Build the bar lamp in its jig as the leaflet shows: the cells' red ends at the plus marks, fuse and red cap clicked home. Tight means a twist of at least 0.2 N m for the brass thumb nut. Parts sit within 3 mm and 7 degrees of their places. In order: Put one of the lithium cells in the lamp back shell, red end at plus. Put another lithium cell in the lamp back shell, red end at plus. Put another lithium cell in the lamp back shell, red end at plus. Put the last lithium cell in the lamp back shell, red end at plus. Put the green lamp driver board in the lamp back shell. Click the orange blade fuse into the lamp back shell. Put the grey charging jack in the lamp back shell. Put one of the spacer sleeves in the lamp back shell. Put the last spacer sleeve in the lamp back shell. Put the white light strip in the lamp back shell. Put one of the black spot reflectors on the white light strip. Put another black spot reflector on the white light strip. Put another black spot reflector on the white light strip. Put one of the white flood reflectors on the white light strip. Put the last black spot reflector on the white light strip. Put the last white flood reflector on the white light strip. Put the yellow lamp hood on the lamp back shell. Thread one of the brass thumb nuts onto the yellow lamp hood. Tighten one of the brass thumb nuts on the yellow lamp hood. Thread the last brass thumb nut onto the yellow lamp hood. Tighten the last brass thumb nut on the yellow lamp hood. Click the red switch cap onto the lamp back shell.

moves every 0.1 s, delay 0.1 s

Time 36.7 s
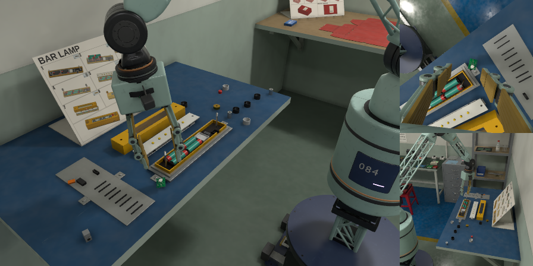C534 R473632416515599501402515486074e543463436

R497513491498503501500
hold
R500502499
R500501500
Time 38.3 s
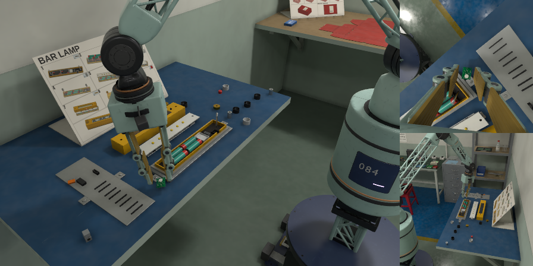C534 R472641412515599498402514490039e537470433

R500514500
R500509500
R500504500
hold
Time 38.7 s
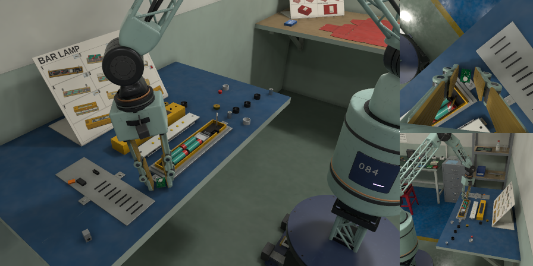C534 R472647412515599497402515490039e533473432

hold
R500501500500500501478
hold
R500501500499500500500
hold
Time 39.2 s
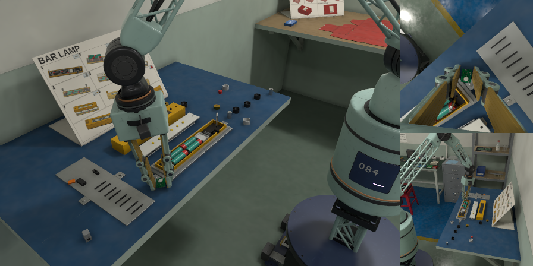C534 R472647412514599498401514490025e534473432

R500501500
hold
R500496500
R500488500500499500492
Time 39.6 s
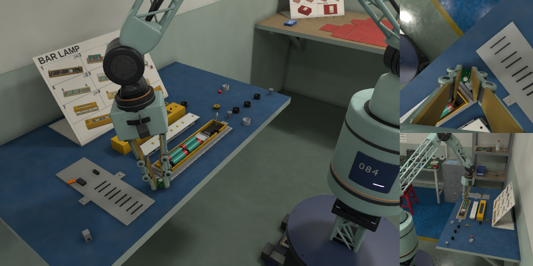C534 R472647412515599497402514490023e534473433

R501483498498491501500
R503485496495478502500
R507491492493469502500
R511497488493466502500
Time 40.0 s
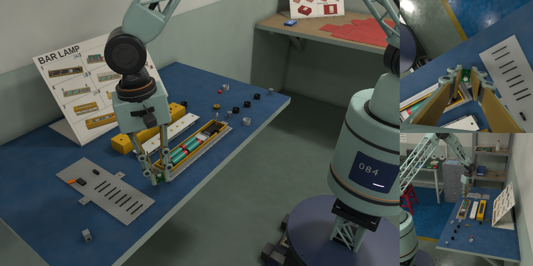C534 R473641411513599495406511467022e537469433

R512503486493468503500
R509505490494476502500
R504503496497489501500
R500501499
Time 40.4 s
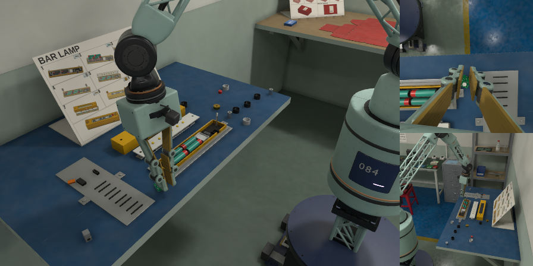C534 R477642406512599492428503431015e540467432

R500499501499501500503
R500500501
R500500500500500500500
hold
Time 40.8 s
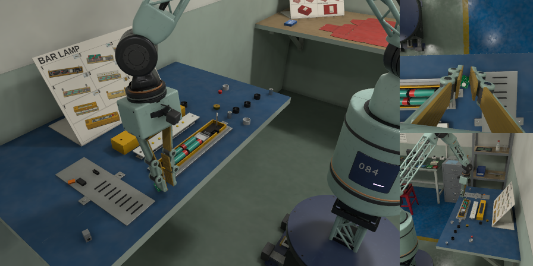C534 R477642406512599491428503431018e540467432

hold
R498497501502507502519
R495494503504514503500
R494491504506520505500
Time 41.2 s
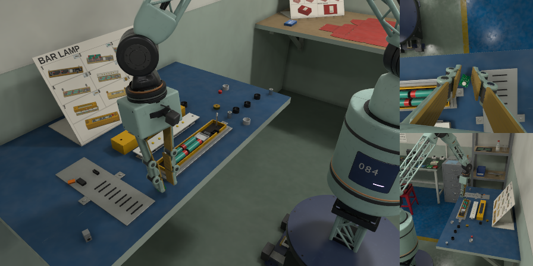C534 R477641407510599493423503436034e540466432

R493491505507522506500
R495491503505518505500
R495494502504513504500
R498498501502507502500
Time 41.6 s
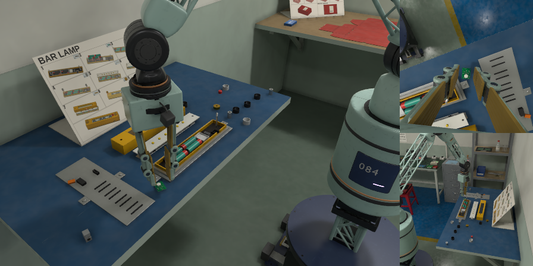C534 R474637408501600498408501461037e545462431

R500499500
R500500501
hold
R500502500
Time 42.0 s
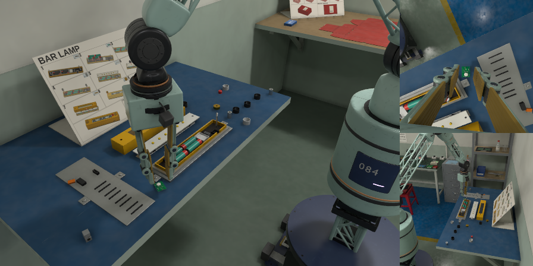C534 R474637408500600499406500465037e546461430

R500509500
R499517500501500500500
R499521500
R500519499
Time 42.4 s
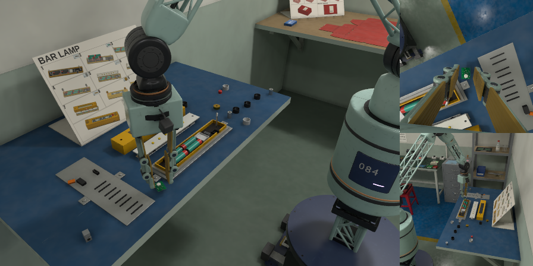C534 R473642408500600500406501465037e544464429

R500516500
R500512500
R500506500
hold
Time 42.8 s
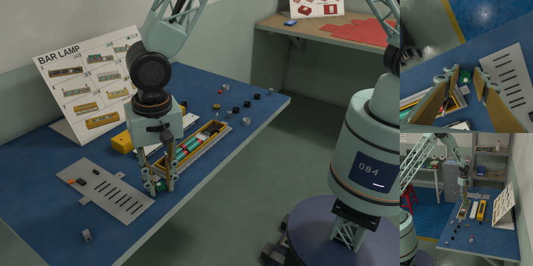C534 R473648408500600500406501465037e540468428

hold
R500501500500500500478
hold
hold
hold
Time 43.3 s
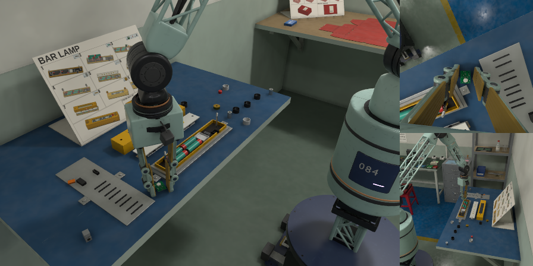C534 R473648408500600500406500465031e540468428

hold
hold
R502499499500497500500
R505497496500491500500
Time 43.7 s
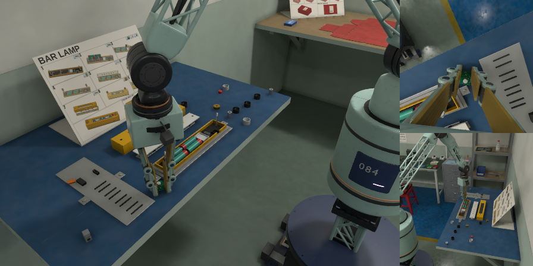C534 R473648408500600500407500464023e540468428

R509496492500484500500
R513498489500476500500
R513501489500477500500
R509503493500484500500
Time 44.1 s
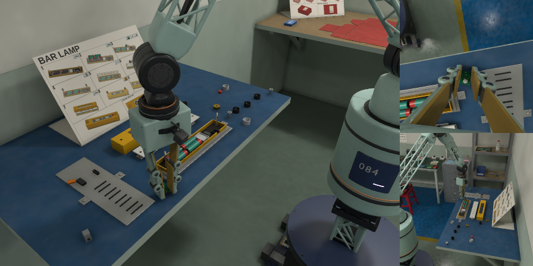C534 R478648405500600500420500440023e542466426

R504503497500492499500
R502501499499497499500
hold
hold
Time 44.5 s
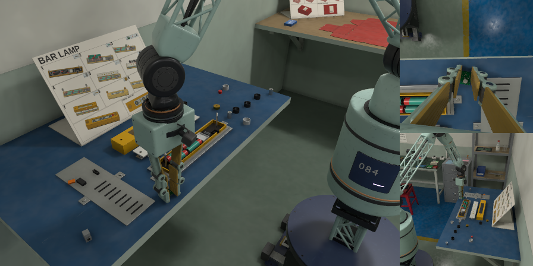C534 R480648403500600500428500431023e543466424

hold
R500500500500500500513
hold
hold
hold
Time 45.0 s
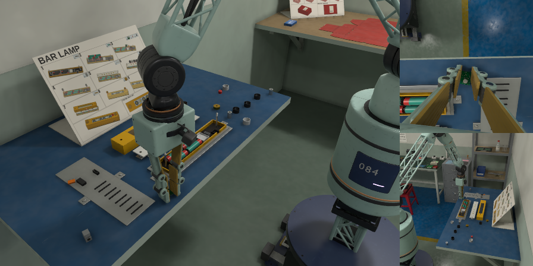C534 R480648403500600500428500431027e543466424

hold
hold
R500498500500503500500
R500494500500509500500
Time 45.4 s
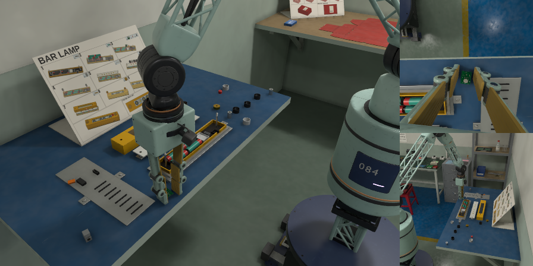C534 R480648403500600500428500431037e543466424

R500490500500518500500
R499489500500529500500
R499490501500535500500
R499490501500536500500
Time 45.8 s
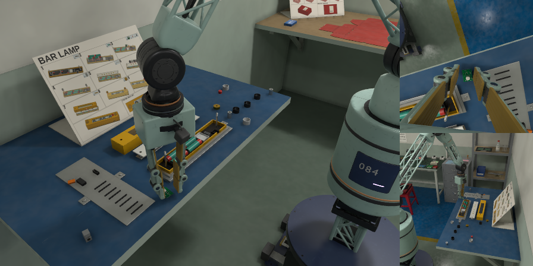C534 R479644403500600500408500460037e545464425

R499489501500536500500
R498489502500536499500
R497489503500536499500
R497490503500536500500
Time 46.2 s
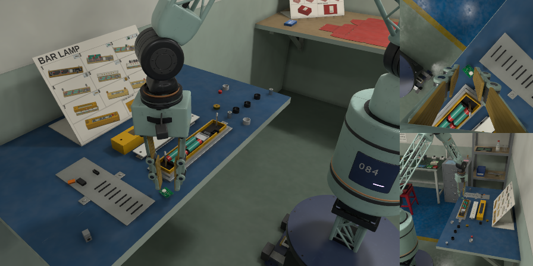C534 R479640404500600500400500508037e547461426

R498491502500536500500
R498494502500534500500
R498498502500527500500
R498502502500517500500
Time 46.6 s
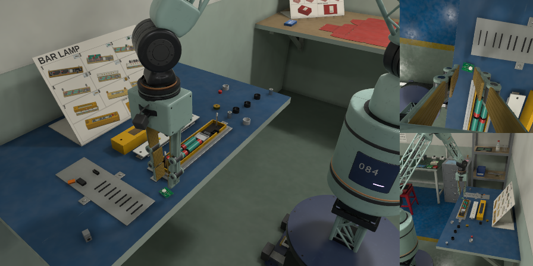C534 R478636405500600500423500563037e549460428

R499504501500509500500
hold
hold
hold
R500500500500500500511
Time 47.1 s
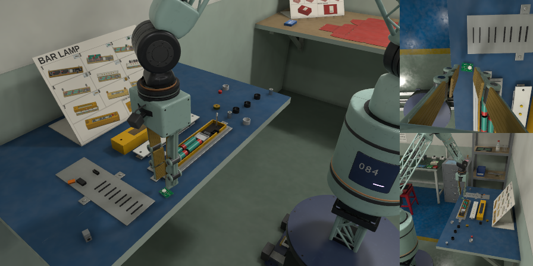C534 R478637405500600500431500572037e548460428

hold
hold
hold
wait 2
R499505500
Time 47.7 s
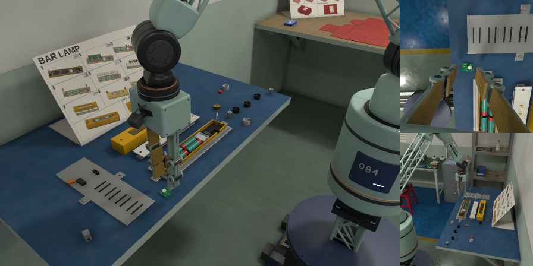C534 R478637405500600500431500572048e548460428

R499513500
R498519500
R499520501501499499500
R499517501
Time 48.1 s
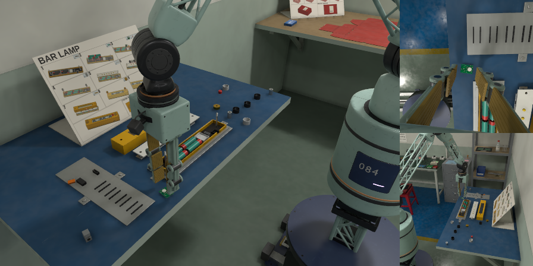C534 R477642405500600500431500572048e545463427

R500514500
R500509500
hold
hold
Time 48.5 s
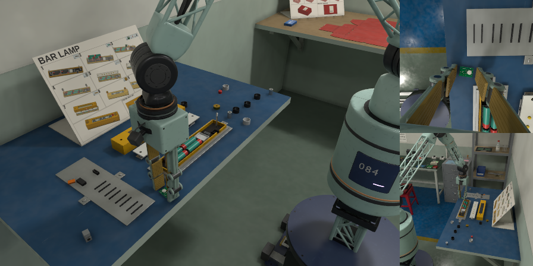C534 R477648406501600501430500572048e541467426

hold
hold
R500500500500500500478
hold
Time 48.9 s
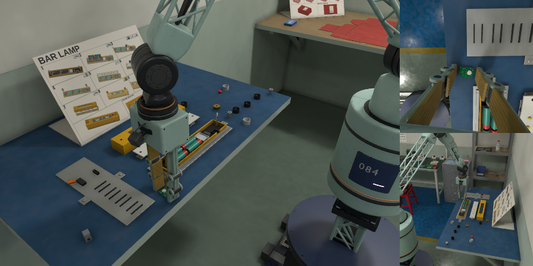C534 R477648406501600501430500572048e541467426

hold
hold
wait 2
R500495500500500500490
R500485500
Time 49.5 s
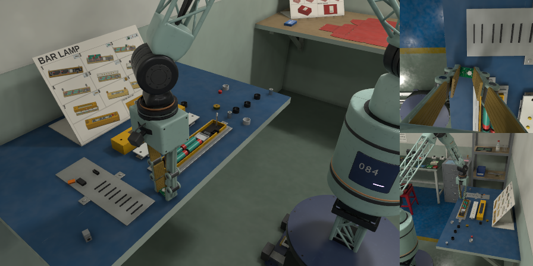C534 R477648406501600501430500572032e541467426

R502472505500498500500
R505461512500497500500
R510460523500497499500
R515467535500496499500
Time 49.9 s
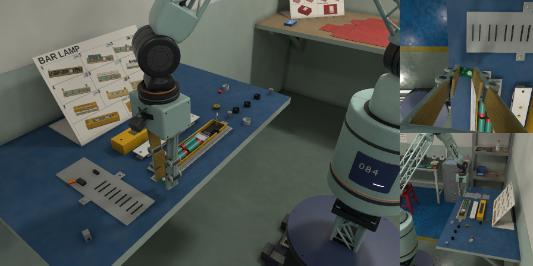C534 R478637408500600500429499570032e548460429

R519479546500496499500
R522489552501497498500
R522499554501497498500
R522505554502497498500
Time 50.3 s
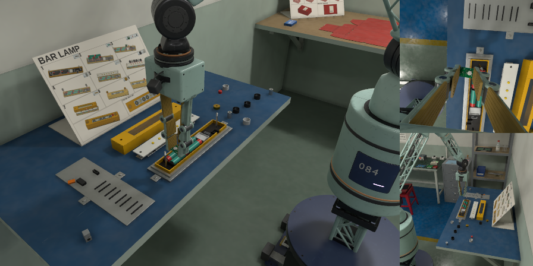C534 R486626427499600499425500566032e558449442

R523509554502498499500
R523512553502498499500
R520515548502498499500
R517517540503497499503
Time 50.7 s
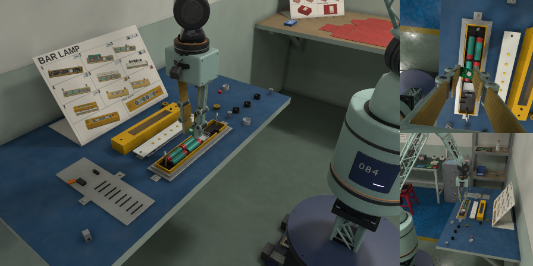C534 R496630450500600499422501563023e561446456

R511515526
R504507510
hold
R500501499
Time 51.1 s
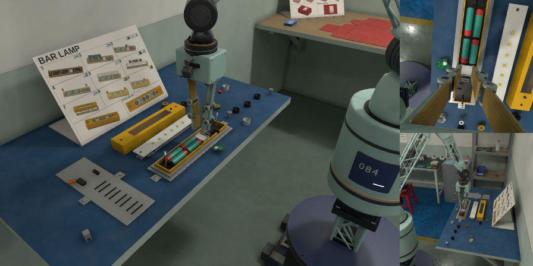C534 R501635462500600499421501561026e559448462

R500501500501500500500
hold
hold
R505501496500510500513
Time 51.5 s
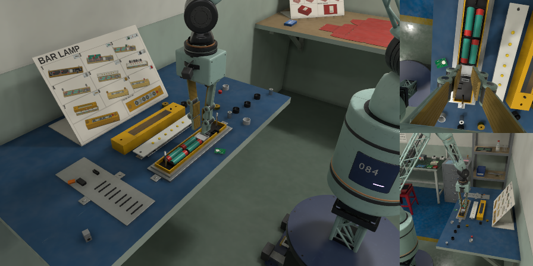C534 R501635462500600501421500561026e558448461

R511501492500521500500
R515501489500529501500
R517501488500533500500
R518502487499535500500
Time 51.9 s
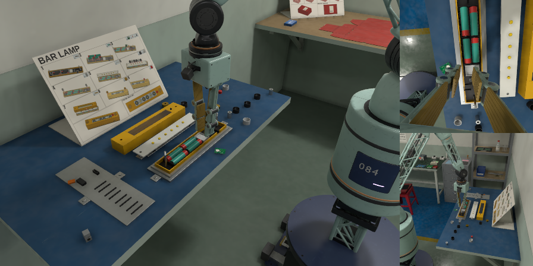C534 R505636459500600501440499580036e560447459

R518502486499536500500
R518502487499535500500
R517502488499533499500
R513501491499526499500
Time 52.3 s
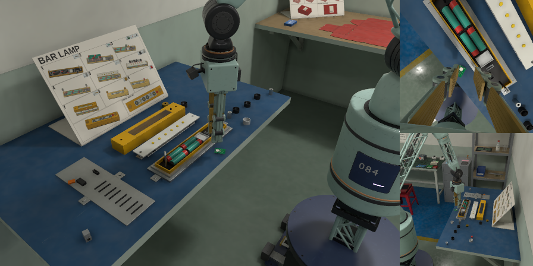C534 R513636453499600501491499600039e563445456

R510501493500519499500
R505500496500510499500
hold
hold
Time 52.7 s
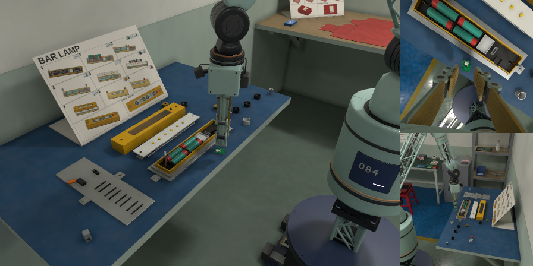C534 R517637450500600501521499598039e564444453

hold
hold
hold
hold
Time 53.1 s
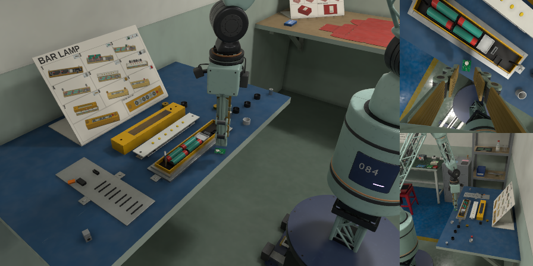C534 R517637450500600500521500598039e564444454

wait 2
R500508500
R500517500
R500521500
R500519500499500501500
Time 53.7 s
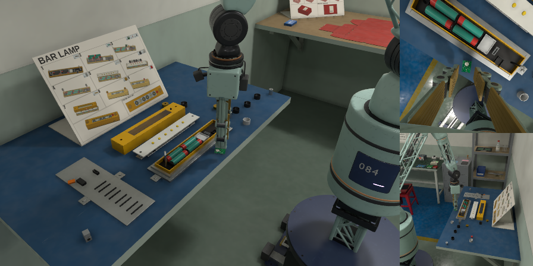C534 R517641450501600500521500598039e561446453

R500516500
R500512500
R501506500
hold
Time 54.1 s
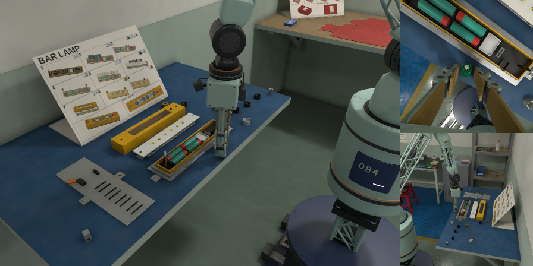C534 R517648450500600499521501598039e554451453

hold
hold
R500500500500500500482
hold
hold
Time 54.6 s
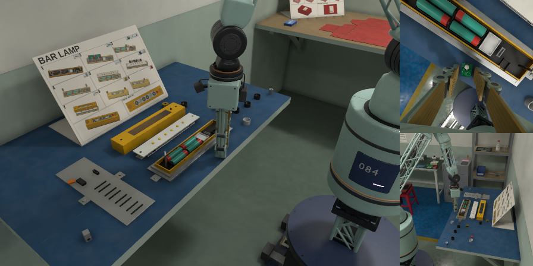C534 R517648450500600499521501598039e554451453

hold
hold
hold
R500500500500501500500
R501500499500508500494
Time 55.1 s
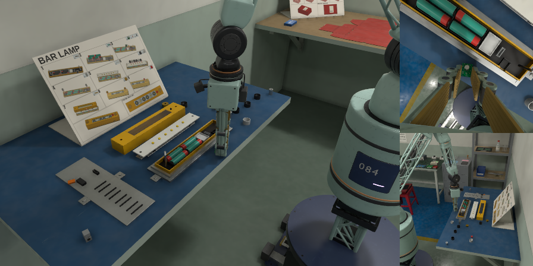C534 R517648450500600499521501598024e554451453

R502499499500516500500
R502499498501520500500
R502500498501522500500
R502501499500520500500
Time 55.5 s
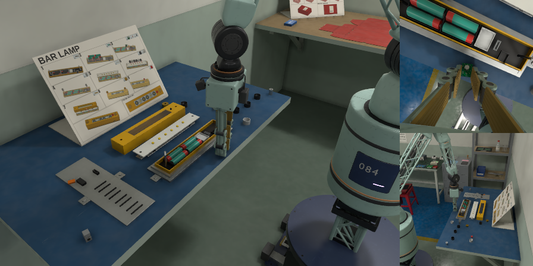C534 R518648450499600500541500591024e554451453

R502501500500515500500
R501500500500508500500
hold
R500500500
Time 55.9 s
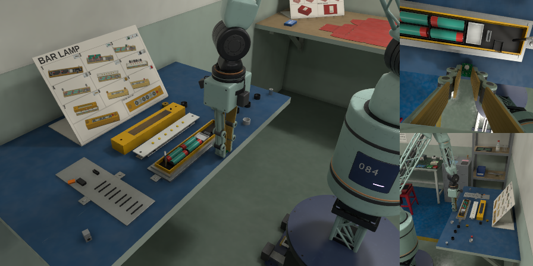C534 R519648449500600501560500580024e555451452

hold
R500500500500500500518
hold
hold
hold
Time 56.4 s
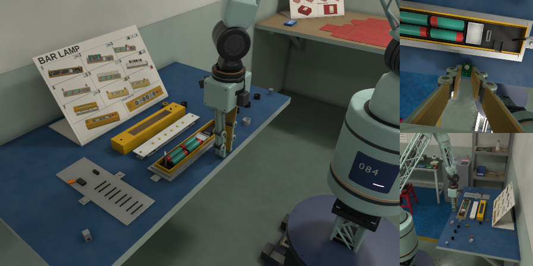C534 R519648449500600501560500580024e554451452

hold
hold
R500499500500499500500
R500496500500494500500
